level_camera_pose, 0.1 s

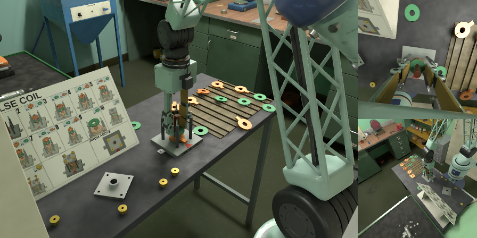R -8 621 892, 0 100 0, 69 0 72, 56. Base. Camera 693, 0 55 83, 100 0 0
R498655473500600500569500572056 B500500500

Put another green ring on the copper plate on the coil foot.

R498660473500600500569500572046
